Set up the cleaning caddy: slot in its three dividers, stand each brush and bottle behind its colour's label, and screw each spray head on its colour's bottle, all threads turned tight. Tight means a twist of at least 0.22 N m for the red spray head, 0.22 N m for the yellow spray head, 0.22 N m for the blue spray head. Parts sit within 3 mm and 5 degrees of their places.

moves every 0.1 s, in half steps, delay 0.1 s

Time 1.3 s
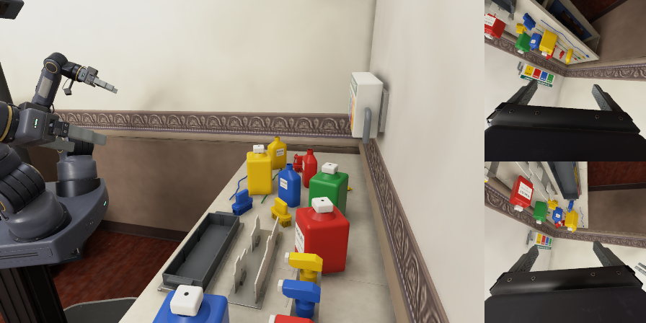C521 R422543393553549570415524548110e337501407 L365535567585550516470522593110e265560581

R502462499e502460499 L500460500e500460500
R502466499e502460499 L500466500e498464501
R500478500e502466499 L501478502e498476501
L501492502
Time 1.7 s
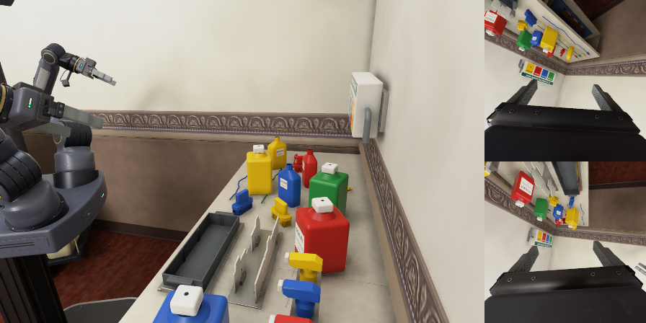C521 R423534393553549570415524548110e337492407 L365527567585550516470522593110e265552581

hold
hold
hold
hold
B502500498
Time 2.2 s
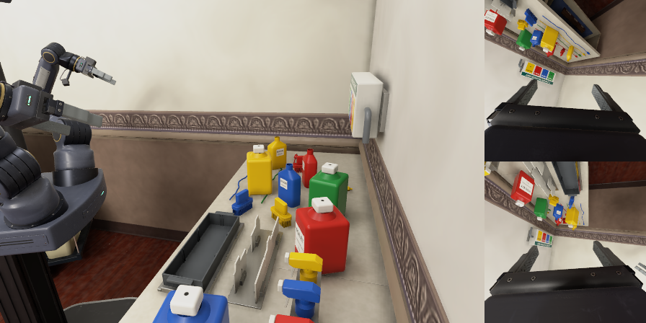C521 R422533393553549570415524548110e337490407 L365526567585550516470522593110e265551581

B510500491
B522500481
B535500470
B546500459
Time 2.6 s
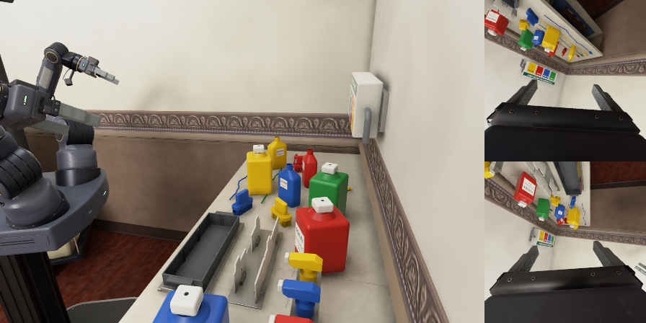C521 R423533392554548569416524549110e339490407 L368526566585550515471522593110e272551583

B553499452
B560498447
B564498444
B564498443
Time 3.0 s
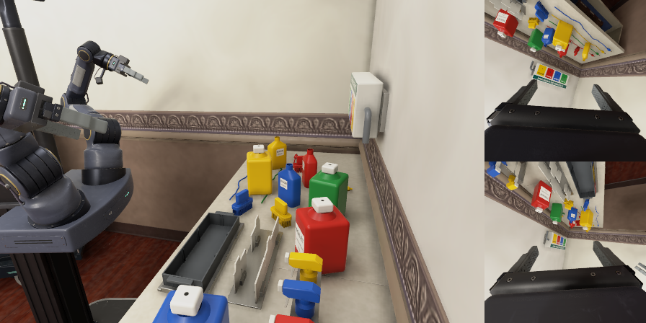C521 R433533380564549560425524561110e352490407 L405526560586550502486522597110e310551591

B561498445
B554499451
L495498498 B547499458
B536500468
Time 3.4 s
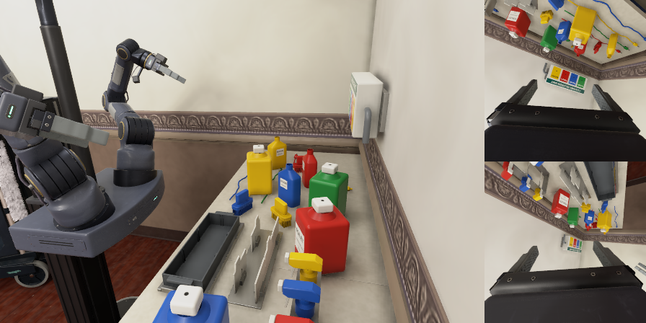C521 R443533365572549549435523573110e366490405 L445526547585550488501522598110e354551593

B524500479
B511500490
hold
hold
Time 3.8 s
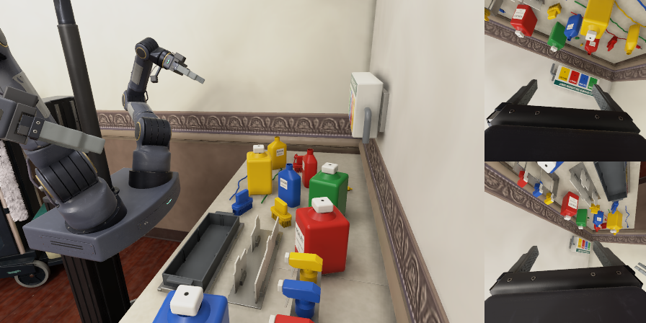C521 R446533357576549544441524577110e371490403 L460526539584551482508522597110e373551592

hold
hold
hold
hold
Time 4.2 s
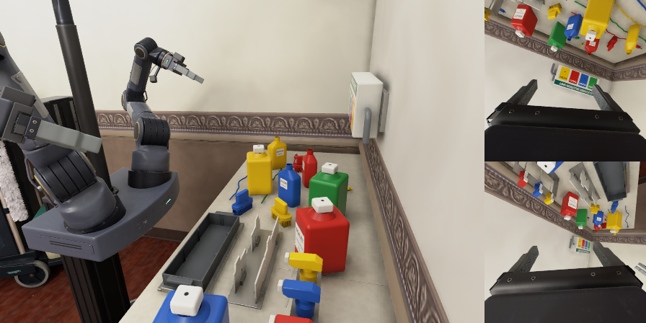C521 R445533358576549544441524577110e371490403 L459526540585550482508522597110e373551592

hold
hold
L501498497
L504496494
L505494490499500503500
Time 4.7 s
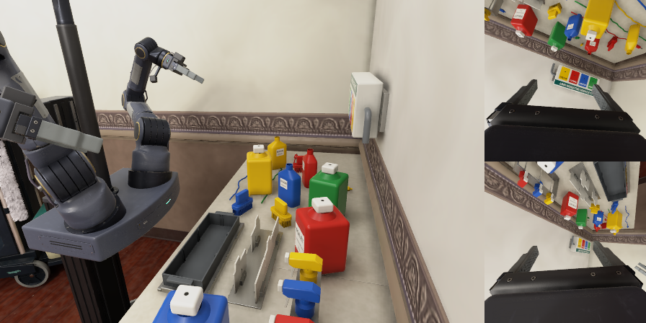C521 R445533358576549544441524577110e371490403 L460526540585550482508522597110e373550592

L507490485498500505500
L509488479496500506500
L514486474496500506500
L516486468496502506500
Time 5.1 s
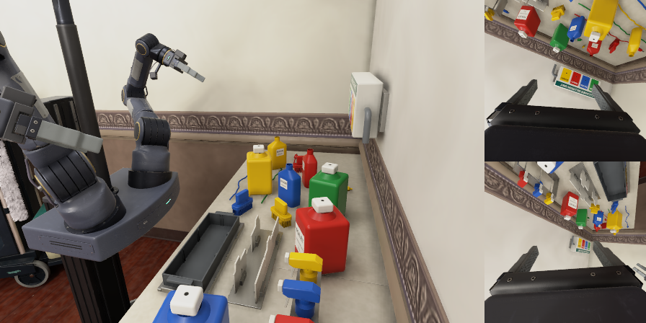C521 R445533358576549544441524577110e371490403 L461524536583552481507524597110e374545591

L518484463495502508500
L521482458493500511500
L525484452493500511500
L529486447493500511500
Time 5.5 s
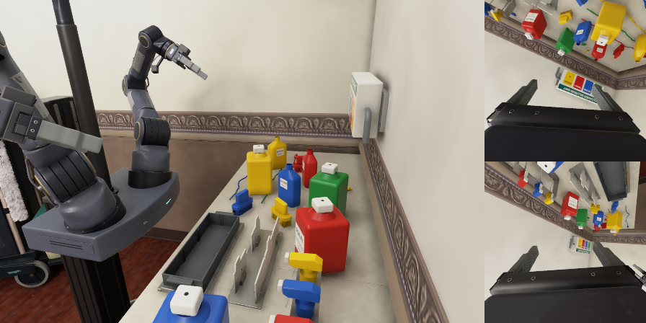C521 R445533358576549544441524577110e371490403 L466520527579558478506528596110e378534588

L532488441492500514500
L533490434491498516500e533430462
L538494429489498517500e537428456
L540500423488498519500
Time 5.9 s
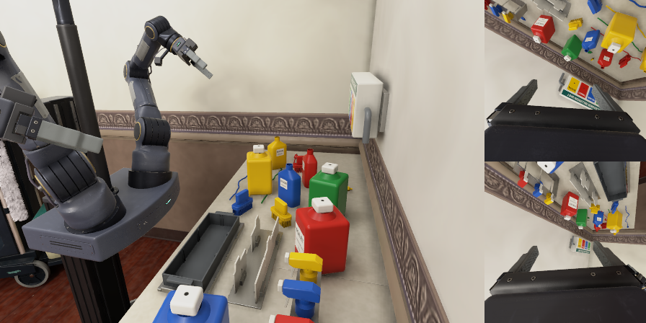C521 R445533358576549544441524577110e371490403 L473518514572565475502535594110e385519582

L544506422488496519500
L546512417489494521500
L547518414487494524500
L548526412487494524500
